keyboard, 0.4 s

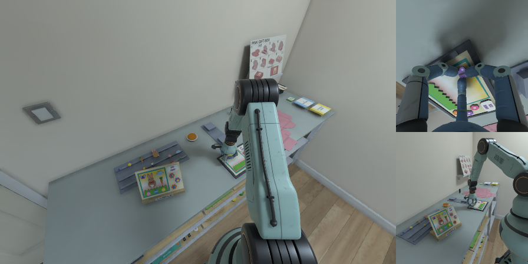R 179 755 563, 0 100 -1, 45 0 89, 16, tips 0 -17 133, 13 7 132, -14 8 132. Base. Camera 769, 0 68 73, 100 0 0

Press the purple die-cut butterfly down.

> d1 r10 z8 thumb 0 -3 0 index 2 1 0 middle -3 1 0
